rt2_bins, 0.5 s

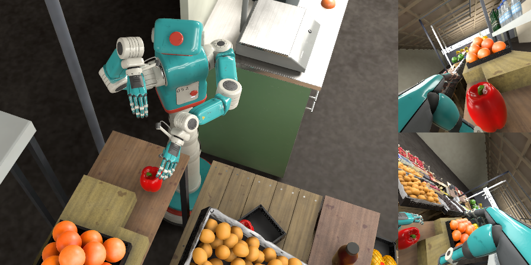R 332 -226 613, 29 -13 -95, 95 -10 31, 63, tips 10 -8 81, 14 69 82, 3 70 83, -8 70 80, -19 69 68. L 403 -221 385, 8 -64 -77, -87 33 -37, 63, tips 9 19 75, 14 -81 75, 2 -81 75, -9 -82 73, -19 -79 59. Camera 1109 -369 1689, -50 20 -84, 38 93 0

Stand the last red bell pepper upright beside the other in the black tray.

0 128 127 128 128 128 128 0 128 128 128 128 128 128 128 128 128 128 128 128 128 128 128 131 106 104 128 128 128 1 128 128 128 128 128 128 128 128 128 128 128 128 128 128 128
